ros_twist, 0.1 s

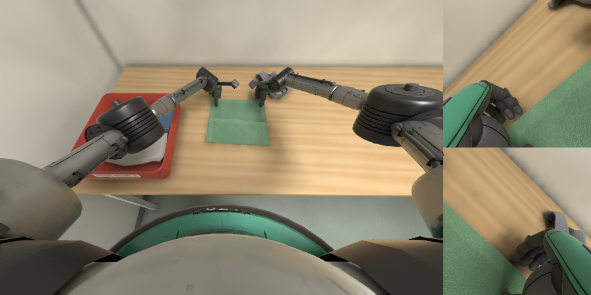R 671 -192 818, 0 0 -100, 99 13 0, 45, tips 15 17 125, 21 77 126, 4 77 125, -12 77 121, -28 79 109. L 676 21 818, 1 0 -100, -99 14 -1, 44, tips 15 -17 125, 21 -76 126, 4 -76 126, -13 -77 121, -28 -78 110. Base. Head 0 57. Camera 93 0 1355, 49 0 -87, 0 -100 0

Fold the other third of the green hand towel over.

right_twist: {linear: {x: 0.000, y: 0.000, z: 0.000}, angular: {x: 0.00, y: 0.00, z: 0.00}}
right_gripper: {position: 0.044}
right_thumb: {thumb_x: -0.003, thumb_y: 0.010, thumb_z: 0.002}
right_index: {index_x: 0.000, index_y: 0.000, index_z: 0.000}
right_middle: {middle_x: 0.000, middle_y: 0.000, middle_z: 0.000}
right_ring: {ring_x: 0.000, ring_y: 0.000, ring_z: 0.000}
right_little: {little_x: 0.000, little_y: 0.000, little_z: 0.000}
left_twist: {linear: {x: 0.000, y: 0.000, z: 0.000}, angular: {x: 0.00, y: 0.00, z: 0.00}}
left_gripper: {position: 0.043}
left_thumb: {thumb_x: 0.000, thumb_y: 0.000, thumb_z: 0.000}
left_index: {index_x: 0.000, index_y: 0.000, index_z: 0.000}
left_middle: {middle_x: 0.000, middle_y: 0.000, middle_z: 0.000}
left_ring: {ring_x: 0.000, ring_y: 0.000, ring_z: 0.000}
left_little: {little_x: 0.000, little_y: 0.000, little_z: 0.000}
cmd_vel: {linear: {x: 0.000, y: 0.000}, angular: {z: 0.00}}
head: {pan: 0.00, tilt: 0.00}
